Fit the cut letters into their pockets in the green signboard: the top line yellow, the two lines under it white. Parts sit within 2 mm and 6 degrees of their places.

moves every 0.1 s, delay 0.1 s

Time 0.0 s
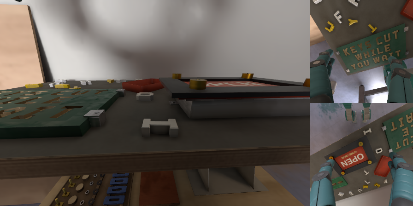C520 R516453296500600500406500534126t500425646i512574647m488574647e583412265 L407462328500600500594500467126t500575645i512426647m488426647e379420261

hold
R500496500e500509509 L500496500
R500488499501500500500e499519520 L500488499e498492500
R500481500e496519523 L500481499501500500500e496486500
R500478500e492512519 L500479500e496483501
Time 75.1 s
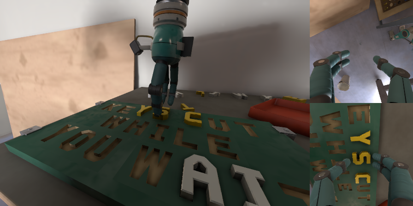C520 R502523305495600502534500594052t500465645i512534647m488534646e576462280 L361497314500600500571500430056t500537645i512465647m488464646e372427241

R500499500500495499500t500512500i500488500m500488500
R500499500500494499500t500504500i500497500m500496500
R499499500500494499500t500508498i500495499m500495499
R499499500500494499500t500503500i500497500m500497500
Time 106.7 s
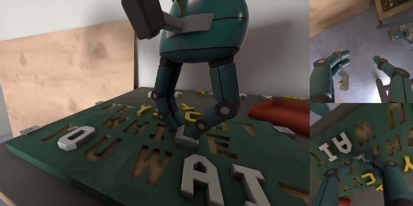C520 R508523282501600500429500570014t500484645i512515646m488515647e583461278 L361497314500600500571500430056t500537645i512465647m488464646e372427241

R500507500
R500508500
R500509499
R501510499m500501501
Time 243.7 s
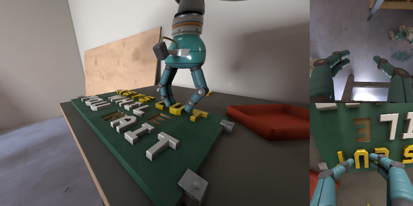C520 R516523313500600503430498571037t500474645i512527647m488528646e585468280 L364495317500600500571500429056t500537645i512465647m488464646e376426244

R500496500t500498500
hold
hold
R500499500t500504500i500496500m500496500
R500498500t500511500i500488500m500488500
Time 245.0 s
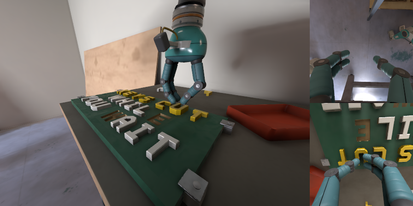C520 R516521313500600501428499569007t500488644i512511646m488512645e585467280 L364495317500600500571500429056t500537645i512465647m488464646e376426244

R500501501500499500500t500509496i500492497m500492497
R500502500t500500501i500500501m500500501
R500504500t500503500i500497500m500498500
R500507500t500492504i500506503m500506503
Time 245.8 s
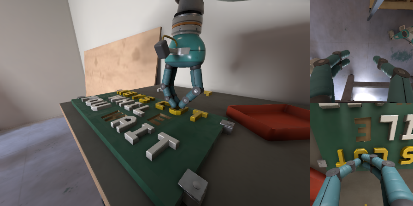C520 R516523314499600502427498568002t500490644i512508645m488509646e585469280 L364495317500600500571500429056t500537645i512465647m488464646e376426244

R500509499t500494503i500506502m500504502
R500503499i500507503m500505503
R500501499t500497502i500503501m500502501
Rt500502500i500498500m500498500
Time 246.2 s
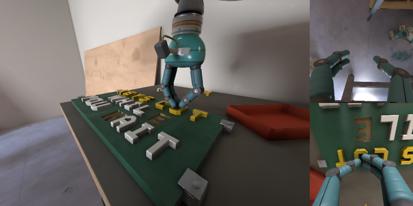C520 R516523314500600501427499568003t500490644i512510645m488510646e585468280 L364495317500600500571500429056t500537645i512465647m488464646e376426244

Rt500502499i500497499m500498499
R500502500t500501500i500498500
R500500500t500499500i500501500m500501500
R500490500t500490502i500509502m500509502
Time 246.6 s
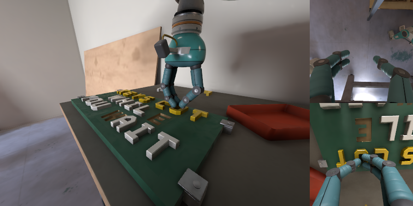C520 R516523313500600501427499568002t500491644i512509645m488509645e585468280 L364495317500600500571500429056t500537645i512465647m488464646e376426244

R503479499500502500500t500475502i500524502m500524502
R511474496500508500500t500470501i500528501m500530501
R523476491500515500500t500473500i500526500m500526500
R539482484500525500500i500517499m500517499
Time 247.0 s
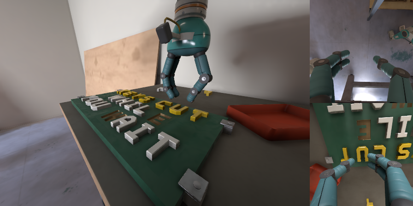C520 R518516312500600501431499572041t500470646i512527648m488528648e587464279 L364495317500600500571500429056t500537645i512465647m488464646e376426244

R552490478499534500500e548491472
R559496475499540500500e551493465
R561499474499541500500e553495457
R562501473499542500500e549496452
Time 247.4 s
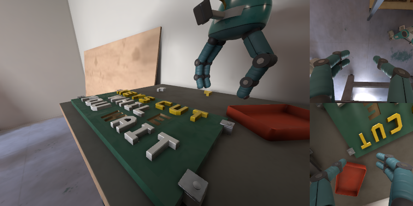C520 R535511305500600501463499593072t500455646i512543647m488544647e605460268 L364495317500600500571500429056t500537645i512465647m488464646e376426244

R562500474499542500500e545495447
R562500474499542500500e538492444
R561500474499542500500e533490440
R561500474500542499500
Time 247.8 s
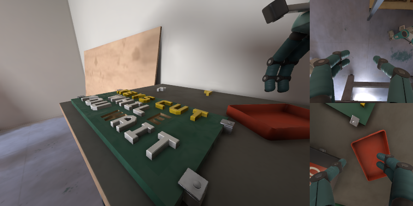C520 R562510294499600501525500597073t500454646i512544647m488545647e625458245 L364495317500600500571500429056t500537645i512465647m488464646e376426244

R562501474500541499500
R562500474499541500500
R561499474499542500500
R561499474499542499500
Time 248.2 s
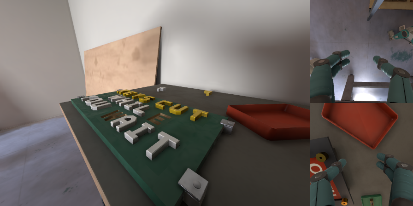C520 R593511282499600501582500557073t500454646i512544647m488545647e634453218 L364495317500600500571500429056t500537645i512465647m488464646e376426244

R562500474500541499500
R562500474500541500500
R561500474500542500500
R561500475500542499500
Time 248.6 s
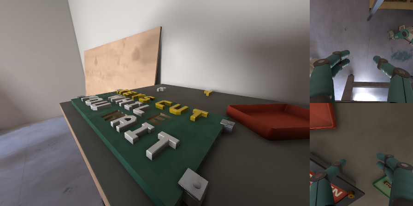C520 R620510270499600501600501497073t500454646i512544647m488545647e633447196 L364495317500600500571500429056t500537645i512465647m488464646e376426244

R562500475499541499500
R561500475500541500500
R561500475500541499500
R562499474500541499500
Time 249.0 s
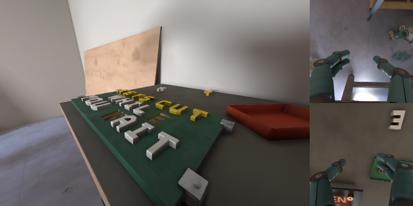C520 R647511259499600501579501439073t500454646i512544647m488545647e630443186 L364495317500600500571500429056t500537645i512465647m488464646e376426244

R562500474500541499500
R561504475500541499500
R560508476499541500500
R554514478500537500500
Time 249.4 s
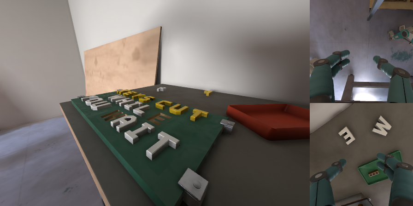C520 R674511248500600501528501404073t500454646i512544647m488545647e631443186 L364495317500600500571500429056t500537645i512465647m488464646e376426244

R545518482500530499500
R529517488499519499500
R515514494499510499500
R506508499500504499500
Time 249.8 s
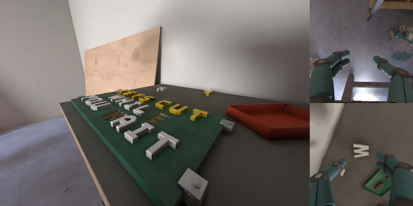C520 R693518239499600500484500401073t500454646i512544647m488545647e634450194 L364495317500600500571500429056t500537645i512465647m488464646e376426244

hold
hold
hold
hold
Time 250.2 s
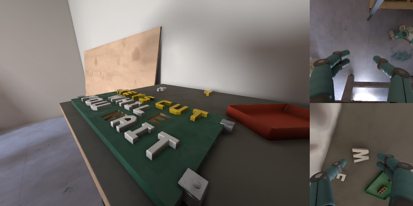C520 R694520239500600500480500402073t500454646i512544647m488545647e634451195 L364495317500600500571500429056t500537645i512465647m488464646e376426244

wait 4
R500505501500499500500t500505500i500495500m500495500
R500510501500498500500
R500515501499498500500t500505500i500495500m500495500
R501516501500498500500t500505500i500495500m500495500
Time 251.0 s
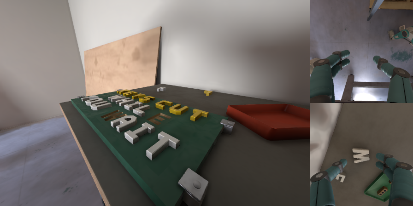C520 R694522239500600500481500402067t500457646i512541647m488542647e634452195 L364495317500600500571500429056t500537645i512465647m488464646e376426244

R501514501500498500500t500505500i500495500m500495500
R500510500t500505500i500495500m500495500
R499506500t500505500i500495500m500495500
R500504500t500505500i500495500m500495500
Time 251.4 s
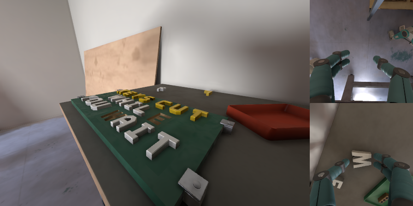C520 R694527240500600500484500401056t500463646i512536647m488536647e635454196 L364495317500600500571500429056t500537645i512465647m488464646e376426244

Rt500505500i500495500m500495500
Rt500505500i500495500m500495500
Rt500505500i500495500m500495500
Rt500501500i500499500m500495500
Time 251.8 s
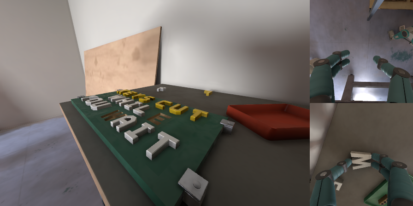C520 R694529240500600500484500401045t500469646i512530647m488531647e635454196 L364495317500600500571500429056t500537645i512465647m488464646e376426244

Rt500505499i500496499m500497499
Rt500510497i500493498m500494498
R500498500t500515496i500490498m500491498
R499486500i500490498
R497473501500498500500i500489498m500490498
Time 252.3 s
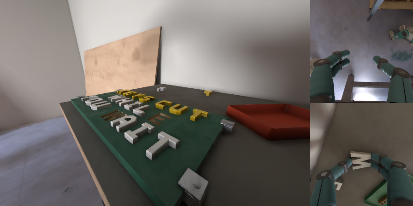C520 R694528240500600500484500401043t500470645i512529647m488530646e635454196 L364495317500600500571500429056t500537645i512465647m488464646e376426244

R490465503500493500500
R481464507500486500500
R467468512500475500500
R455475516499466500500
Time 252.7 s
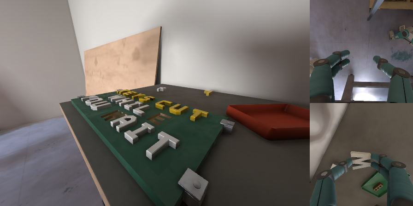C520 R690515241500600500495500400042t500470645i512529647m488530646e633449192 L364495317500600500571500429056t500537645i512465647m488464646e376426244

R448484518499461501500
R446492519500459501500
R445498519500458501500
R445500519500458501500
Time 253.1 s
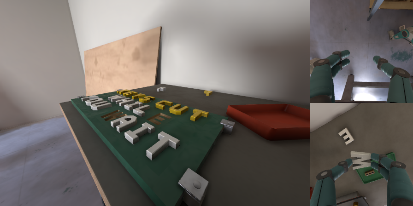C520 R669507249501600500548499412042t500470645i512529647m488530646e630442185 L364495317500600500571500429056t500537645i512465647m488464646e376426244

R445501519500459502500
R446501518499459502500
R446500518500459501500
R445500518500459501500
